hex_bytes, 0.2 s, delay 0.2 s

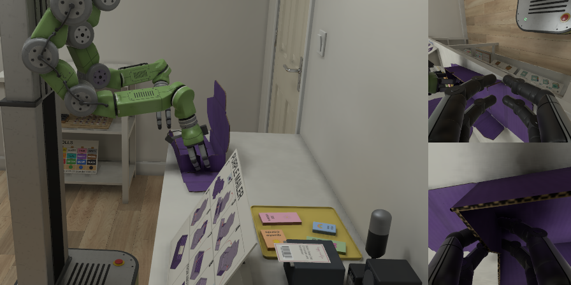R -5 664 1581, 33 94 2, -5 0 100, 0, tips 17 -8 145, 18 4 145, -18 4 144, -18 -7 145. L -162 627 1888, 15 70 -70, -4 71 70, 9, tips 18 12 147, 18 -13 147, -18 -12 147, -18 12 147. Base. Camera 689, 2 34 94, 100 -5 0

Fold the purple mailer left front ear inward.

800800800800800800FFF8008008008008008008008008008008008008317559878087D9807EE0800800800800800800800800800800800800800800800
